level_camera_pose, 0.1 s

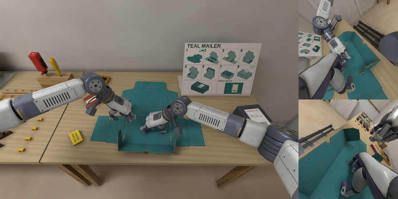R 20 644 362, -2 100 1, -100 -2 2, 37, tips 16 10 113, 15 81 116, 6 44 74, -9 40 66, -21 39 60. L -121 547 367, -14 99 0, -99 -14 2, 18, tips 17 -23 106, 17 -71 108, 6 -43 74, -10 -41 66, -21 -40 59. Base. Head 0 48. Camera 651, 0 74 67, 100 0 0
R505661340498600501400498502037t500500500i500500500m500500500r500500500l500500500 L470637342486599500401486502018t500500500i500500500m500500500r500500500l500500500 B500500500 E500500

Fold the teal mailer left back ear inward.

R506664340500600500400500502034t501500500i501496502m499500500 L470638356486599500401486502019t500501500m500500499r500501499l500501501
